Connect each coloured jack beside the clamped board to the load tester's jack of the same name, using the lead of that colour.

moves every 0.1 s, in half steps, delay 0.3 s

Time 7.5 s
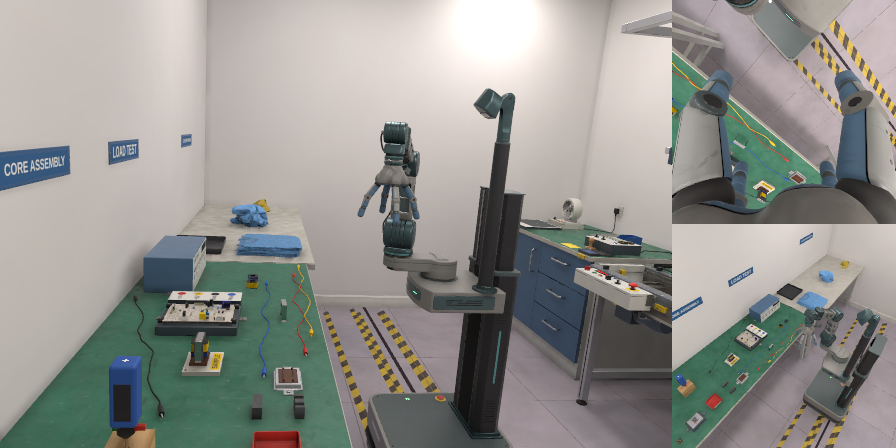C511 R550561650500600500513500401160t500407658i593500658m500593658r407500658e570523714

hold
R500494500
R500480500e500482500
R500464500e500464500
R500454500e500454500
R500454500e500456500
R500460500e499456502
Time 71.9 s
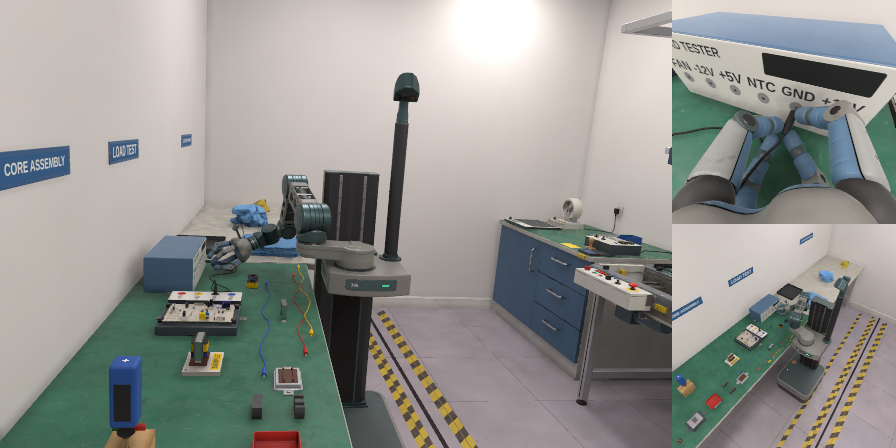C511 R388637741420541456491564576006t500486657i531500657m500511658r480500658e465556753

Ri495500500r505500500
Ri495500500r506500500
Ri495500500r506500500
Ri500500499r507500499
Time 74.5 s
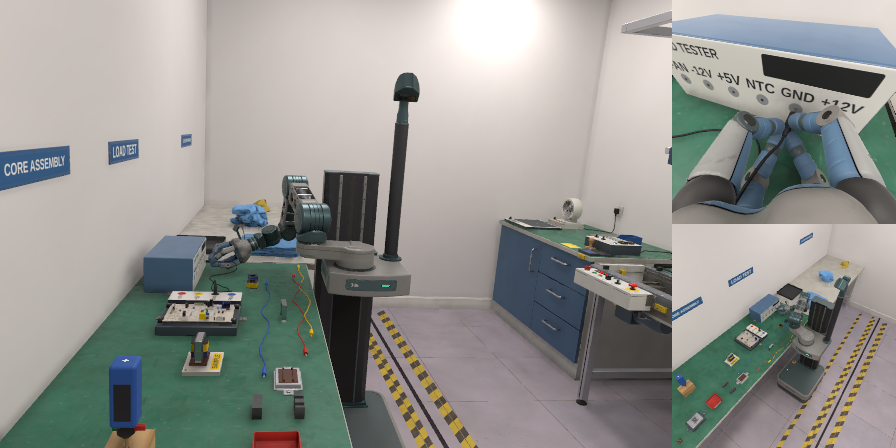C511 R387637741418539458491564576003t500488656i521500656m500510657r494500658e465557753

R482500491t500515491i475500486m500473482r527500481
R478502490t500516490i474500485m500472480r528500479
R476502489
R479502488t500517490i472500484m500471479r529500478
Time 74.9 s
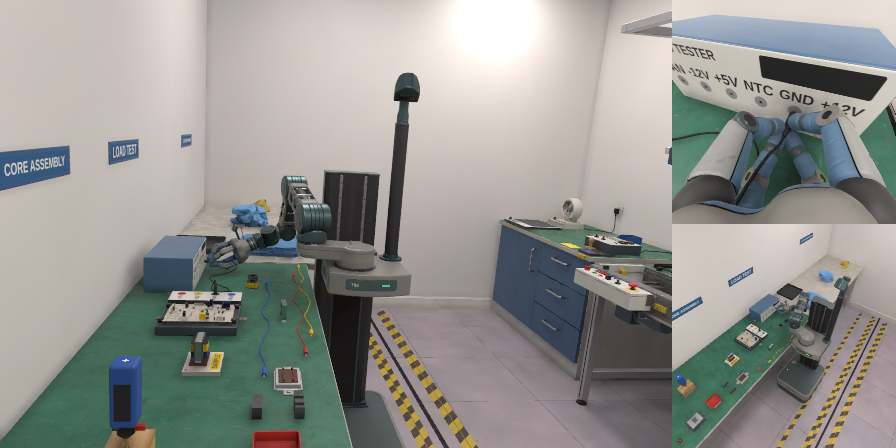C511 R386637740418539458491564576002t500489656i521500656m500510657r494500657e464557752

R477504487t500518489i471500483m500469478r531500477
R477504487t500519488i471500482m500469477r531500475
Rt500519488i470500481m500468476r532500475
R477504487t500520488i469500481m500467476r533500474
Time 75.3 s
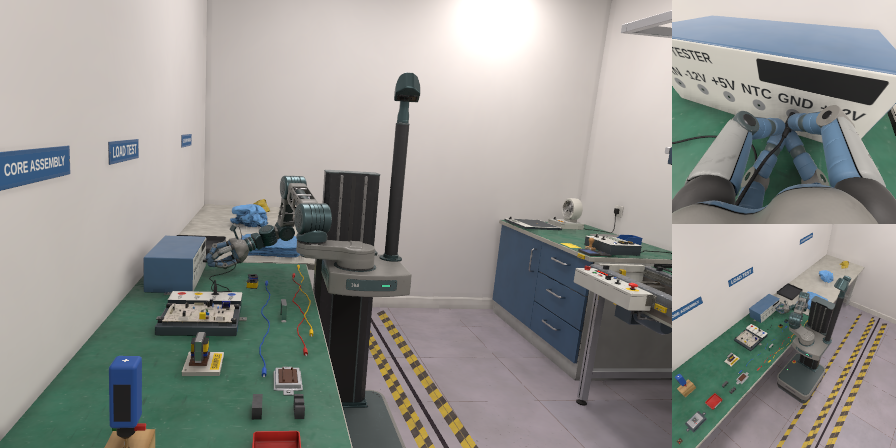C511 R384637740418539458491564576002t500489656i520500656m500510657r494500657e463557752

Rt500521487i468500480m500466474r534500473
Rt500521486i467500479m500466473r535500471
Rt500522485i466500478m500465472r536500470
Rt500523485i465500477m500464471r537500469
R483502489i465500476m500463470r538500468
R489502494t500524484i464500476m500462469r538500467
R494500498t500524484i463500474m500462468r538500466
R498500499t500525483i462500473m500461467r539500465
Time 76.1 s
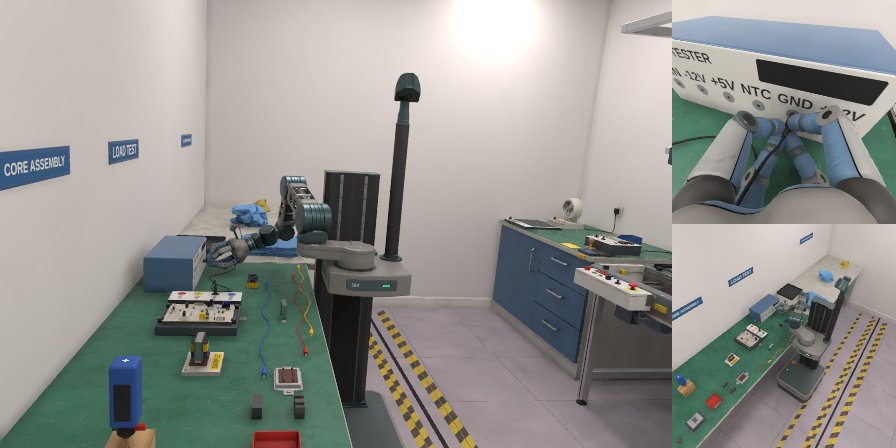C511 R384637740418539458491564576002t500489655i520500655m500510657r494500657e463557752

R500500500i461500472m500460465r540500463
Rt500526482i460500471m500459464r541500462
R501500498t500527481i460500470m500458463r542500461
R502500501t500527480i459500469m500457461r543500459
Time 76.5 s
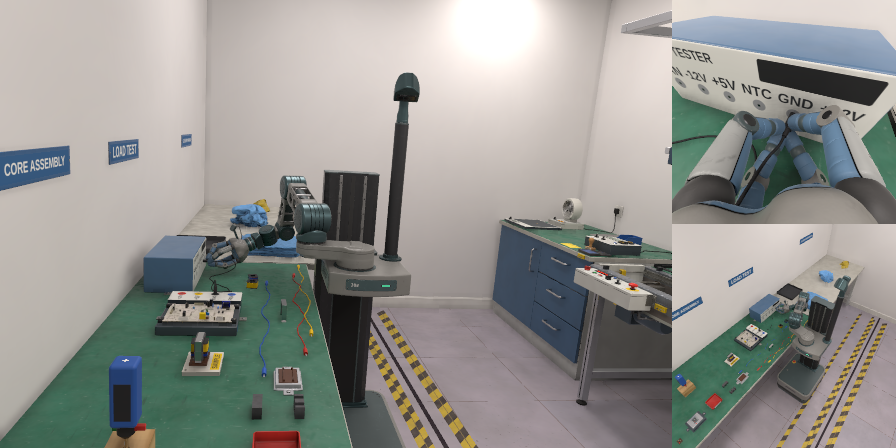C511 R384637740418539458491564576002t500489655i520500655m500510657r494500657e463557752

Rt500528480
hold
Rt500526481
R500500500
Rt500518488i467500479m500467474r532500473
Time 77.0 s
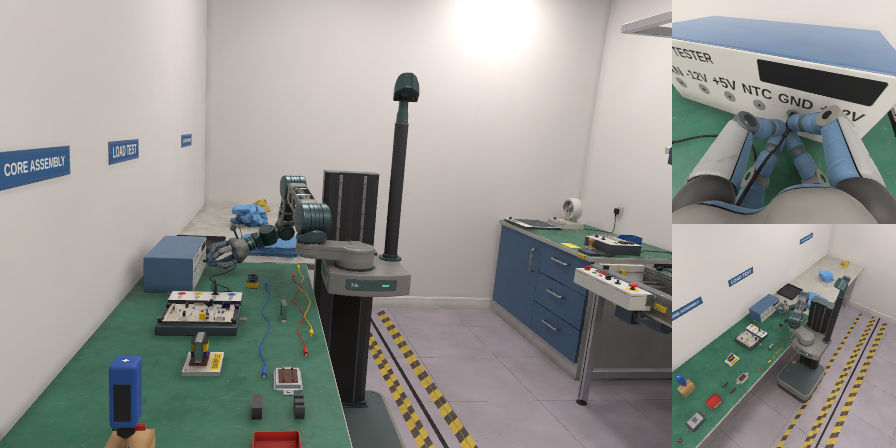C511 R385637740418539457491564576001t500490655i520500655m500510657r494500657e463557752

Rt500502497i485500494m500490491r507500491
R500500500t500490502i499500501m500508499r487500499
Rt500488503i501500502m500510501r484500501
R501500498t500489503m500511502r483500502
Rt500495502r492500502
Rt500500501m500502501r498500501
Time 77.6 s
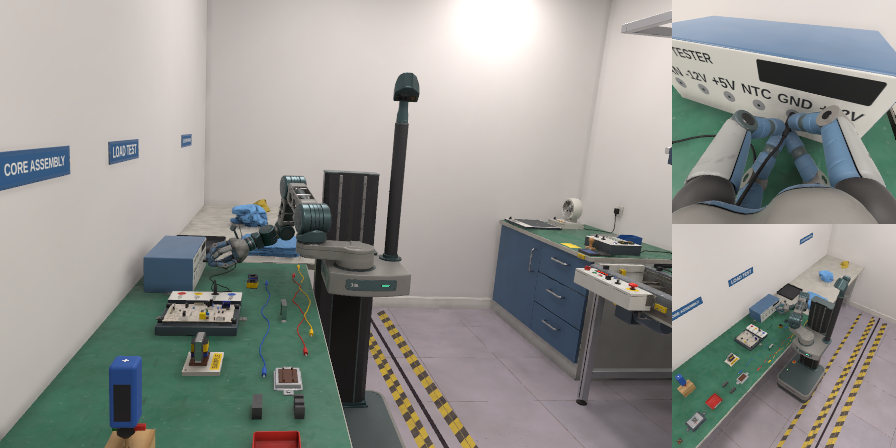C511 R385637741418539458491564576010t500484655i521500657m500513655r489500655e463557752

R503500499r501500500
R508498501t500502499
R518496504t500501499r501500500
R531492509
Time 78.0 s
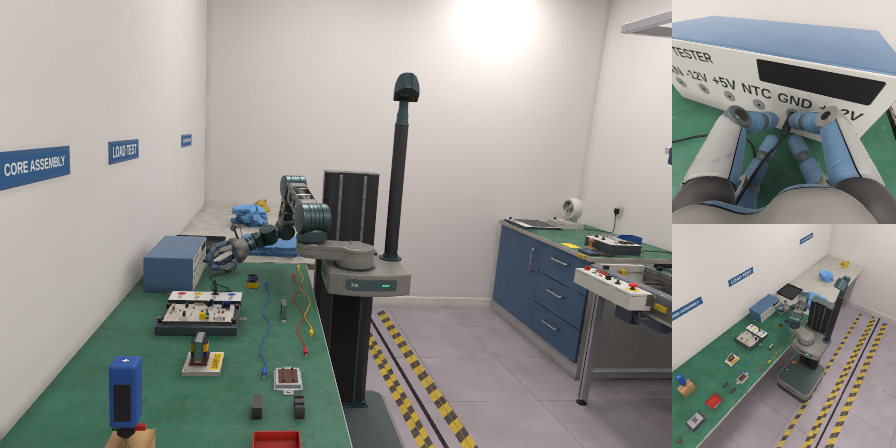C511 R385637741418539458491564576025t500478658i522500658m500522658r477500658e463556752

R546490515
R563486521
R575484523
R573484522
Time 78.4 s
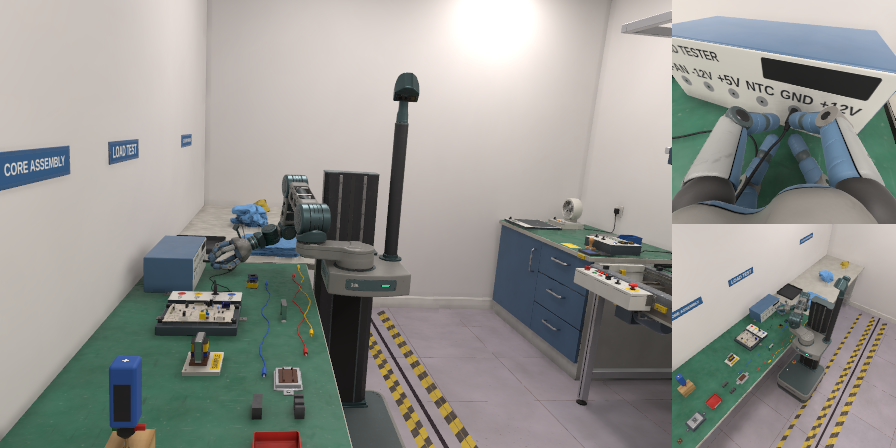C511 R389636742418539458491564576023t500479657i522500658m500521658r479500658e468554753

R560486518
R534492511
R513498505
hold
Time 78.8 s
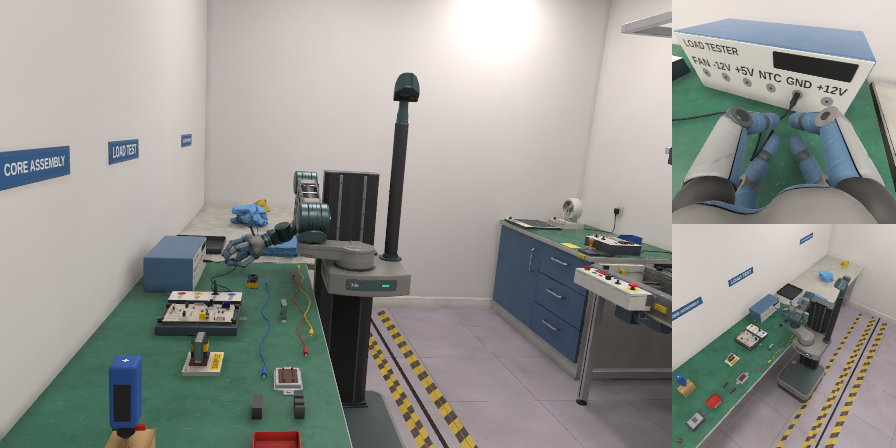C511 R404633746418539458491564576023t500479657i522500658m500521658r479500658e479551756

hold
hold
R506482479501494498500
R511464453502486494500
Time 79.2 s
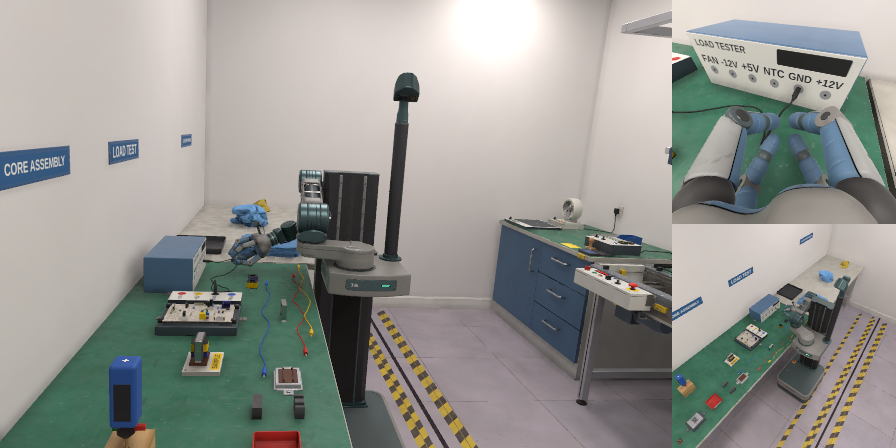C511 R407632747418539457491564576023t500479657i522500658m500521658r479500658e480550757

R514448422505480491500
R514442399507474488500
R516440382507468486500
R517442374510462484500
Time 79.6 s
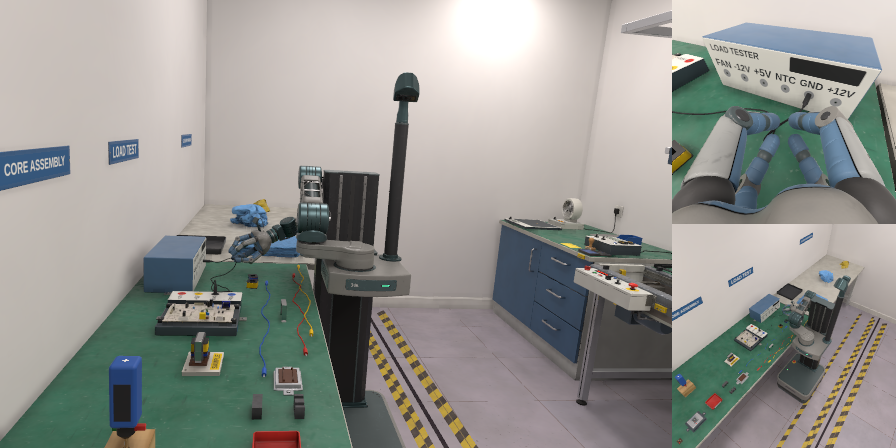C511 R409626738423542452487563577023t500479657i522500658m500521658r479500658e479542750

R517446372511460483500
R517450368513456483500
R517456366514454484500
R520460365517452483500
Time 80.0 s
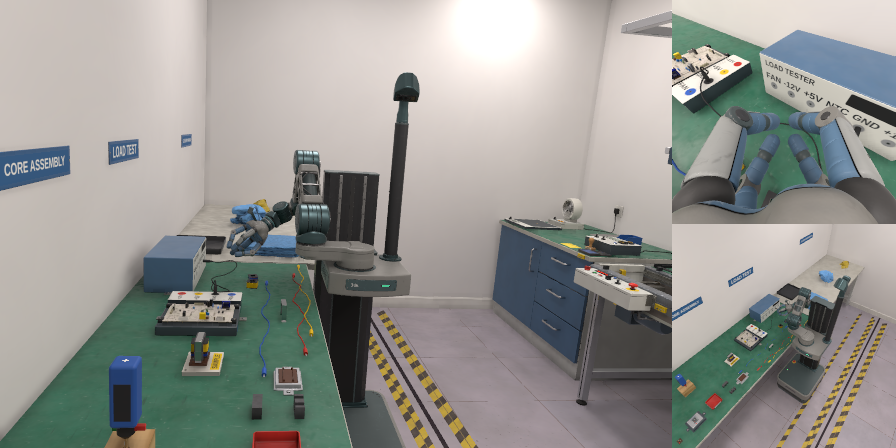C511 R413614713442554439475560576023t500479657i522500658m500521658r479500658e475526728

R523464363520450482500
R523468362523450483500
R525472362524450486500
R526476360526448488500
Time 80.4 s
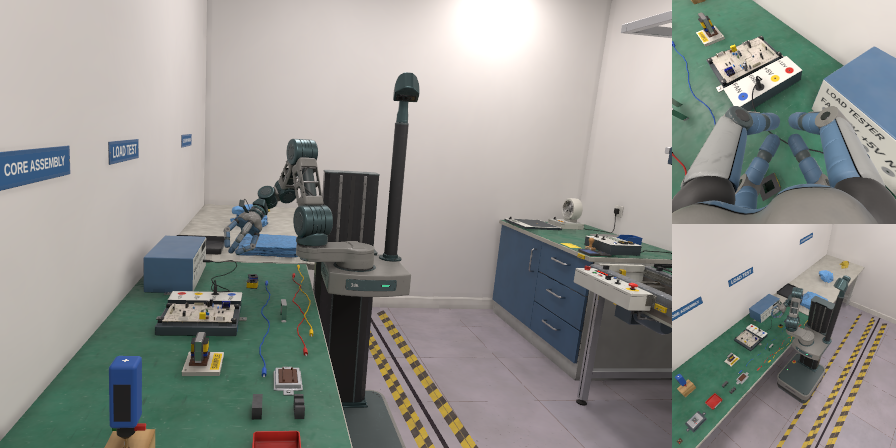C511 R418606685472568432457554572023t500479657i522500658m500521658r479500658e473517702

R528482361527448491500
R530486360528450493500
R533492359529452496500
R535496359529452498500
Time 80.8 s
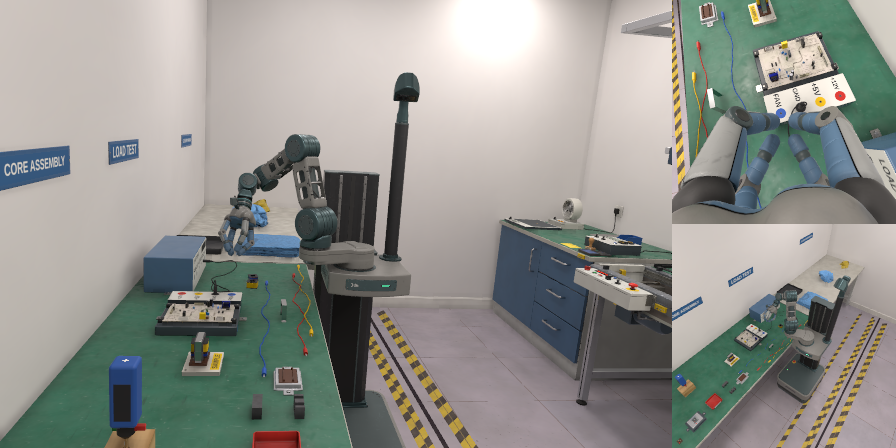C511 R424602656503581442436546562023t500479657i522500658m500521658r479500658e476514680

R537500360527454501500
R540506361528456504500
R542510362525460507500
R544516363523462508500
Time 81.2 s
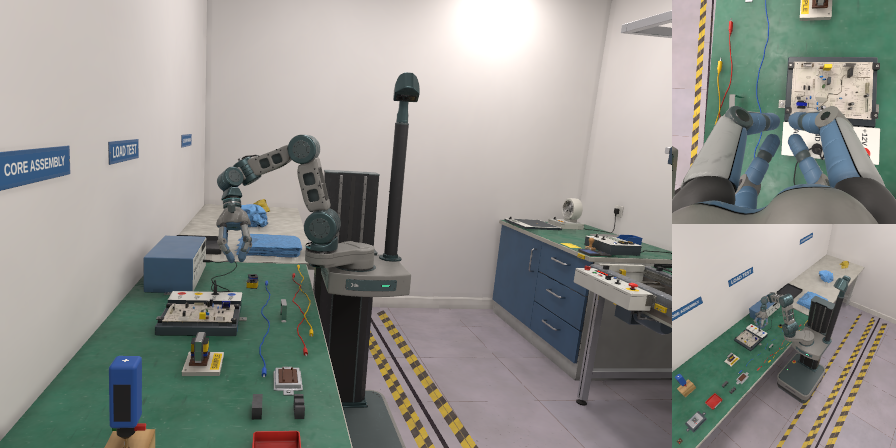C511 R431601627521591465419537545023t500479657i522500658m500521658r479500658e478514663

R545522365519464511500
R548526364519464513500
R551532367514468514500
R551538372512472513500
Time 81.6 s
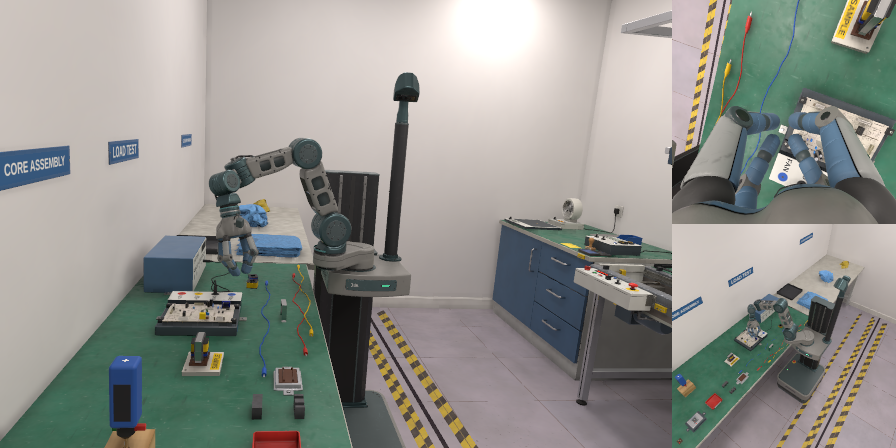C511 R440604599523596488407526526023t500479657i522500658m500521658r479500658e480518644

R550544376509474512500
R552550376507476511500
R552556381504478512500
R553562385502480511500
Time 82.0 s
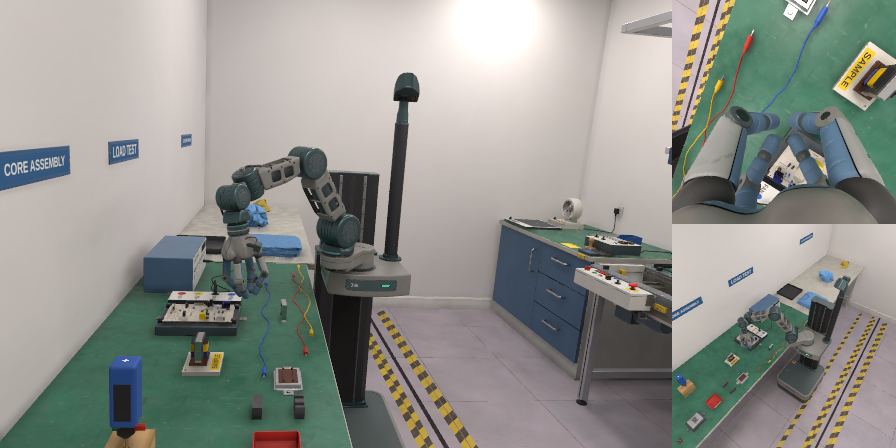C511 R451612573516599502402516507023t500479657i522500658m500521658r479500658e483525624

R551564397501484509500
R543564413502488507500
R529556438500492504500
R519544460499494504500
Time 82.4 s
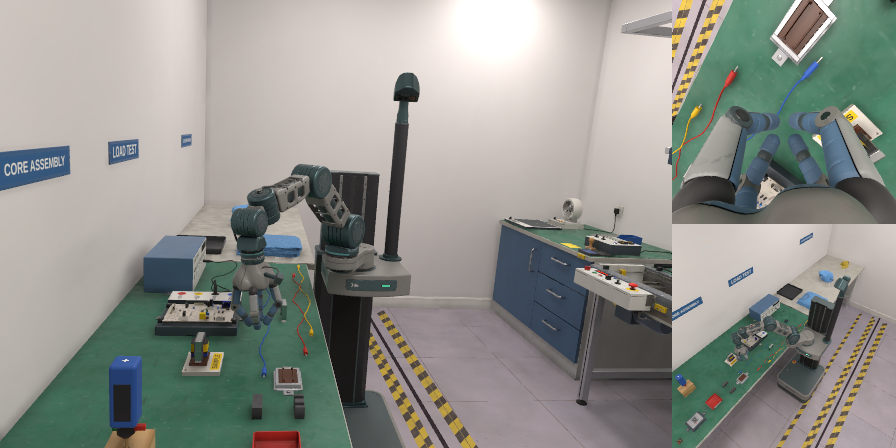C511 R463624549509599508401510493023t500479657i522500658m500521658r479500658e488538605

R504524482
hold
hold
hold
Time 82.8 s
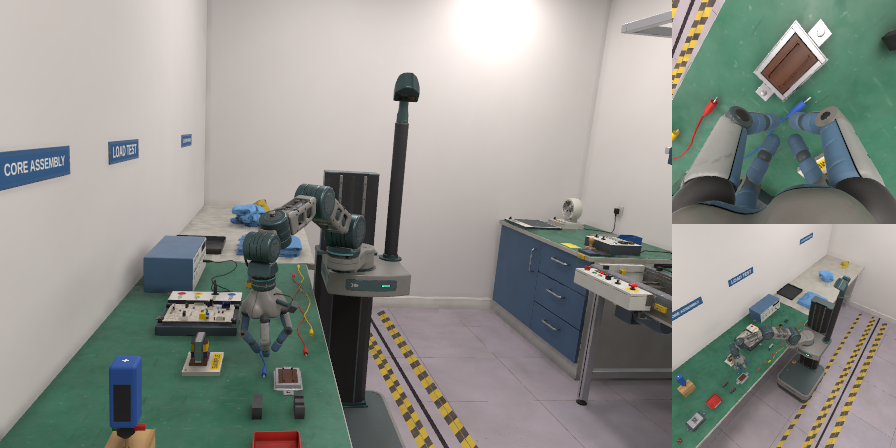C511 R468633539506599509401507488023t500479657i522500658m500521658r479500658e491548597

hold
hold
Rt500499501i508500499m500501500r491500500
hold
Rt500499500i508500499r491500500
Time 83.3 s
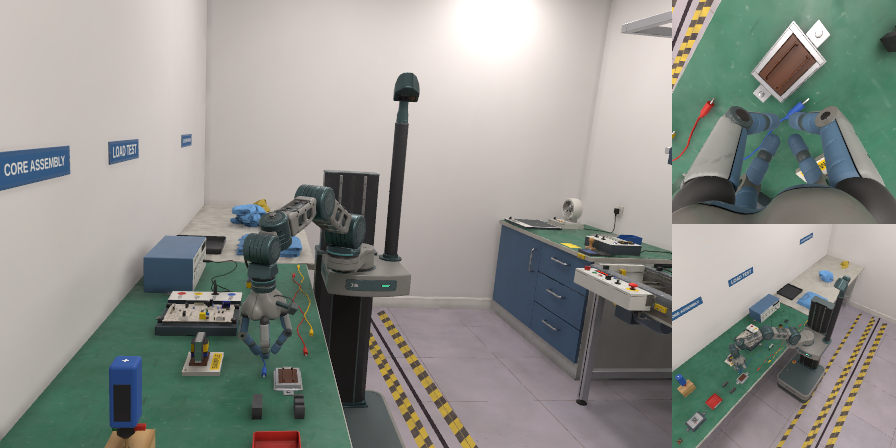C511 R467633539506599508401507488023t500479657i522500658m500521658r479500658e491548598

Ri510500500r495500500
Ri512500501r497500500
Ri512500501
Ri508500500
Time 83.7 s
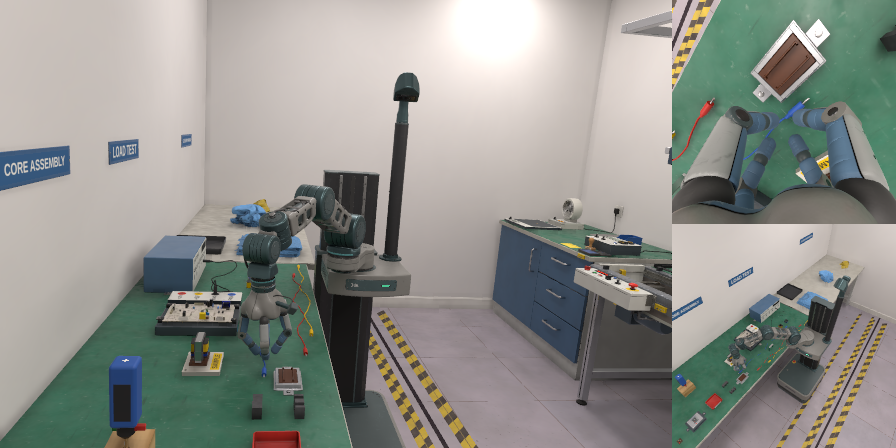C511 R467633539506599508401507488025t500478658i531500657m500522658r469500658e491548598

hold
hold
hold
R498518499
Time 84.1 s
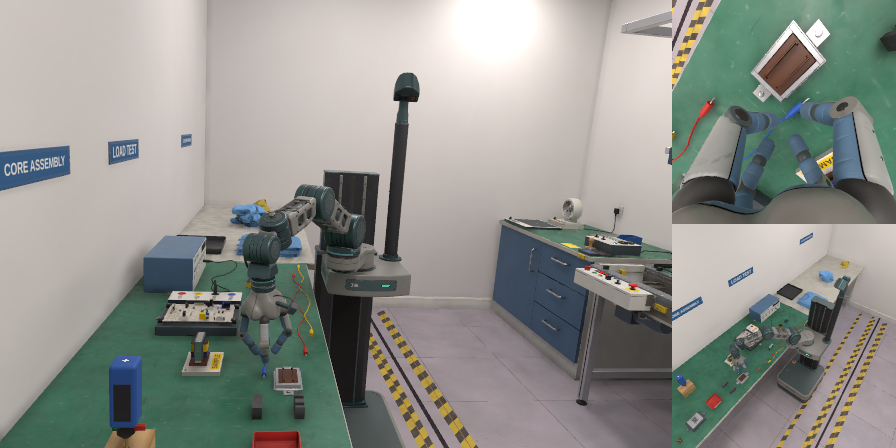C511 R467633539506599508401507488025t500478657i543500657m500522658r468500658e491548598

R496536499
R494546498
R496540499
R497532501
R500522500
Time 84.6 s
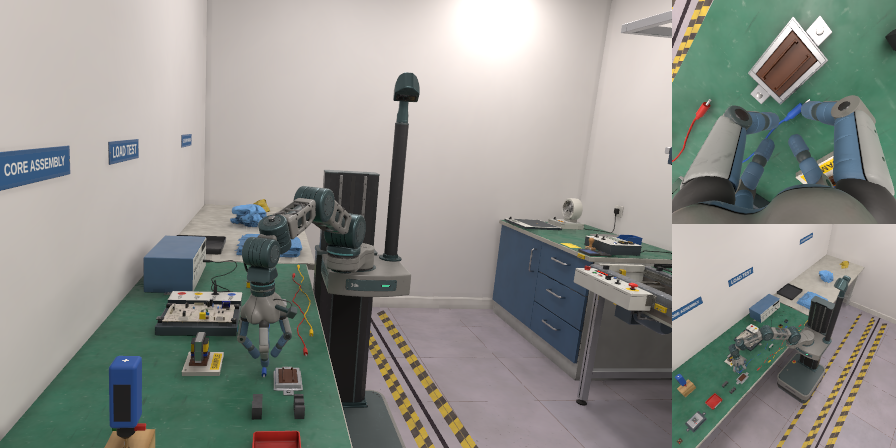C511 R467638539506599508401507488025t500478657i543500657m500522658r468500658e490551596

hold
R501510503
R499506502
hold
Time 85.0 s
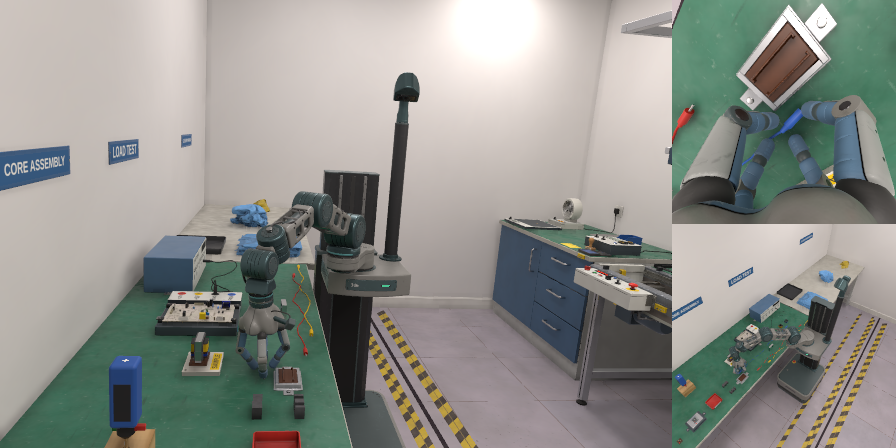C511 R466643539506600507401507488025t500478657i544500657m500522658r468500658e490553596

hold
Rt500504501m500497500
hold
Rt500504501
Rt500504500m500497500
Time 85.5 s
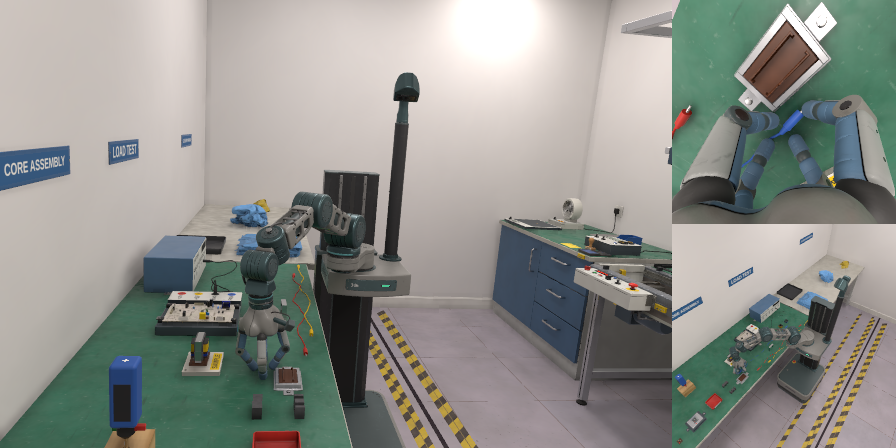C511 R466644539506600507401507488024t500479658i544500657m500522658r468500658e489553596

Rt500505499m500497500
Rt500506499
Rm500497500
Rt500503499m500497500
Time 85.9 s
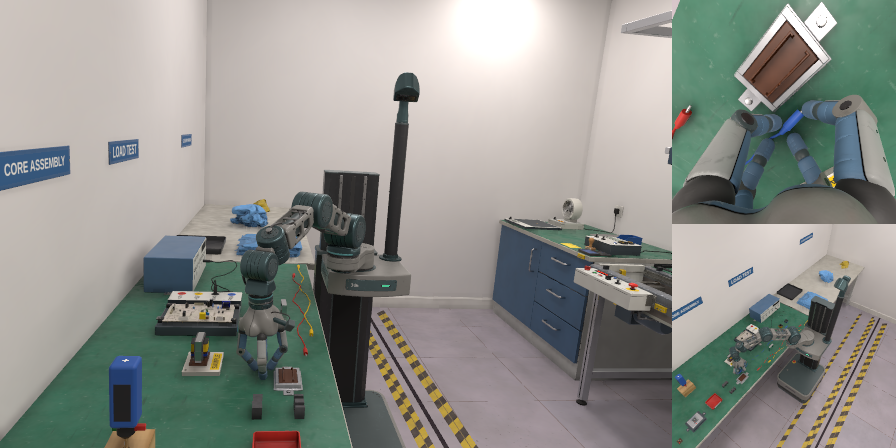C511 R466644539506600507401507488014t500485658i544500657m500518658r468500658e489553596

Rt500504499m500497500
Rt500504498m500496499
Rt500504498m500495498
Rm500495498
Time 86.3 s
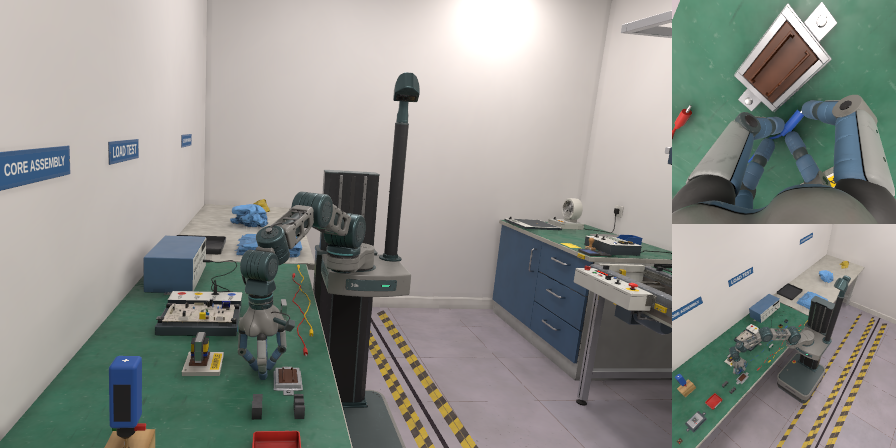C511 R466644539506600507401507488007t500488658i544500657m500515658r468500658e489553596

Rt500501499m500495498
Rt500500499m500495497
Rt500499499m500494497
Rt500499500
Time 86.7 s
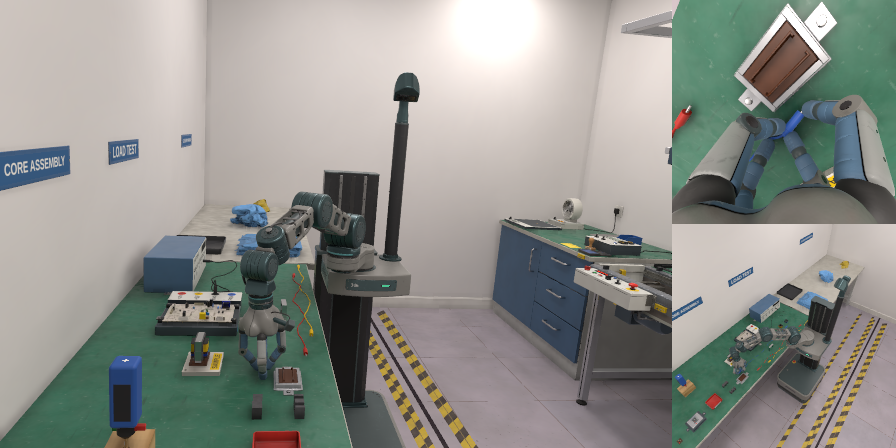C511 R466644539506600507401507488004t500489657i544500657m500513657r468500657e489553596

Rt500501500
Rt500503500
Rt500504500m500496499
hold
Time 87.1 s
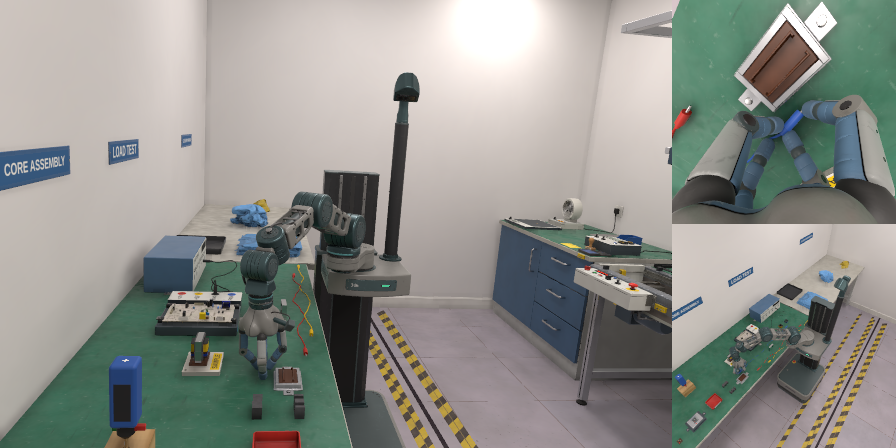C511 R466644539506600507401507488005t500486658i544500657m500510656r468500657e489553596

hold
hold
hold
R499492502
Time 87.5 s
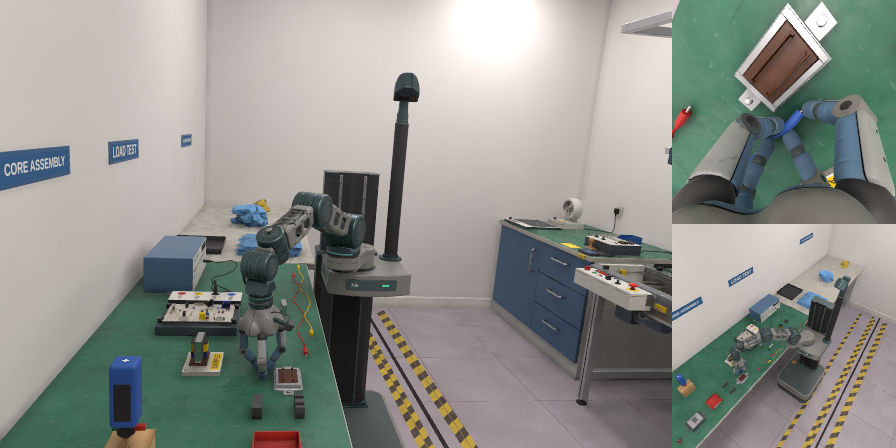C511 R466644539506600507401507488004t500488659i544500657m500511657r468500658e489553596

R500478500
R498464499t500501498m500494497
R500458500t500500499
R500472500t500500499m500494497
R500488500t500502498m500494497
